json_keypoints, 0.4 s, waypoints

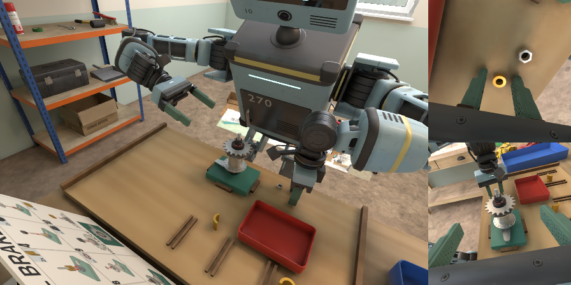R 422 -110 198, -3 94 -34, 100 3 0, 110. L 387 185 31, -1 0 -100, -98 -20 1, 36. Base. Camera 874 200 495, -70 -40 -59, -53 84 6
{"right": {"points": [425.0, -222.8, 239.0, 356.6, -112.1, 197.8, 486.5, -108.0, 198.2]}, "left": {"points": [389.0, 185.0, 150.6, 360.1, 179.5, 31.0, 414.6, 190.5, 30.3]}, "base": [0.0, 0.0, 0.000]}

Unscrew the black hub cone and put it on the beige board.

{"right": {"points": [425.1, -222.6, 239.3, 356.7, -112.0, 198.0, 486.6, -107.8, 198.4]}, "left": {"points": [389.9, 180.7, 181.2, 360.4, 179.3, 61.6, 415.9, 182.6, 60.8]}, "base": [0.0, 0.1, 0.000]}
